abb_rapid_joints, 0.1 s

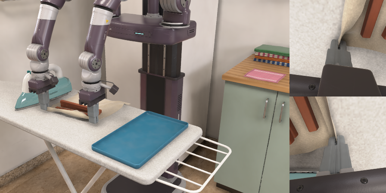R joints -7 65 23 64 0 29 90, 522 -137 903, -1 0 -100, 99 11 -1, 2. L joints -11 64 18 77 1 21 -73, 490 106 903, 0 -1 -100, -99 -11 0, 2. Torso joints 888. Base. Camera 1226 852 1425, -76 -53 -38, -58 82 1
T_ROB_R: MoveAbsJ [-6.5,65.3,22.5,63.6,-0.3,28.8,90.3], vmax, fine, tool0;
T_ROB_R: g_MoveTo 1.9;
T_ROB_L: MoveAbsJ [-10.8,64.4,17.7,76.6,0.8,21.1,-73.3], vmax, fine, tool0;
T_ROB_L: g_MoveTo 1.8;
Set_torso [888.5];
Set_base [0.0,0.0,0.0];

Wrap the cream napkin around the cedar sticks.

T_ROB_R: MoveAbsJ [-6.6,67.5,21.7,61.4,-0.3,29.4,90.5], vmax, fine, tool0;
T_ROB_R: g_MoveTo 1.5;
T_ROB_L: MoveAbsJ [-10.7,66.4,17.1,74.5,0.6,21.7,-73.3], vmax, fine, tool0;
T_ROB_L: g_MoveTo 0.0;
Set_base [0.0,-0.1,0.0];
